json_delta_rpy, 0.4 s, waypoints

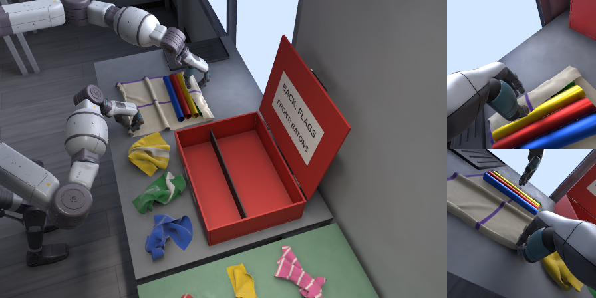R 616 -64 24, 1 0 -100, 100 1 1, 0, tips 21 54 151, 30 69 154, 6 67 152. L 938 57 62, -18 1 -98, -98 1 18, 35, tips 21 -30 153, 30 -86 154, 6 -86 155. Base. Camera 635 -1239 1254, 20 59 -78, 95 -32 0

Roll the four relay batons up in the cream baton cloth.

{"right": {"position": {"x": 0.2, "y": -0.1, "z": -0.2}, "thumb": {"thumb_x": 3.3, "thumb_y": 21.4, "thumb_z": -9.4}, "index": {"index_x": -1.2, "index_y": -18.6, "index_z": -8.0}, "middle": {"middle_x": -0.4, "middle_y": -3.3, "middle_z": -1.4}}, "left": {"position": {"x": 3.5, "y": -0.6, "z": -13.4}, "thumb": {"thumb_x": 0.1, "thumb_y": -0.4, "thumb_z": 0.0}, "index": {"index_x": 0.0, "index_y": 0.7, "index_z": 0.1}, "middle": {"middle_x": 0.0, "middle_y": -0.1, "middle_z": 0.0}}}
